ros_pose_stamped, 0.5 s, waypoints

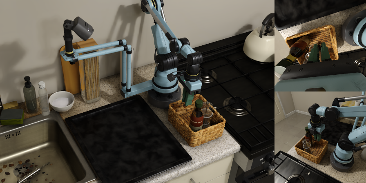R 193 -10 135, 0 -5 -100, -100 8 0, 13. Camera 1357 -904 1383, -67 38 -64, 47 88 2
pose: {position: {x: 0.1928, y: -0.0104, z: 0.1347}, orientation: {x: 0.677, y: -0.736, z: 0.019, w: 0.018}}
gripper: {position: 0.0132}

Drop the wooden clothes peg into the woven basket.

pose: {position: {x: 0.1926, y: -0.0103, z: 0.0750}, orientation: {x: 0.677, y: -0.736, z: 0.019, w: 0.019}}
gripper: {position: 0.0004}
